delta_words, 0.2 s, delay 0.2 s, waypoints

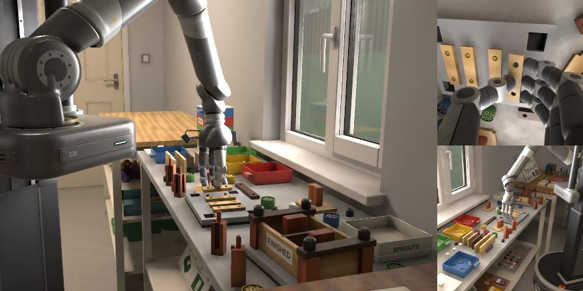R -3 349 1266, 4 99 -16, -25 16 95, 8, tips 0 -4 171, 30 28 178, 0 28 178, -30 28 177. Base. Camera 1176, 0 18 98, 100 0 0

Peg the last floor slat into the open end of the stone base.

R down 4 tipaway 0 close 8t500509495i500494498m500496499r500496499 B500500500
